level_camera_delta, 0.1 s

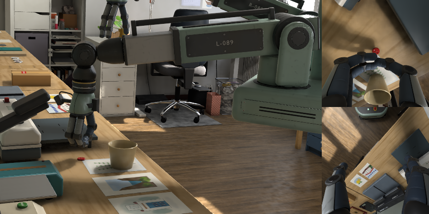R -133 180 1729, 0 100 0, -38 0 -93, 126, tips 0 -75 146, 12 74 147, -12 74 147. L -181 446 1347, 0 100 0, 38 0 93, 0, tips 0 7 129, 12 -5 130, -12 -3 130. Camera 486, 1 24 97, 100 -6 0

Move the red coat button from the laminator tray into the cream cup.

R500500500 L500509501500500500517t500514501i500486501m500486500
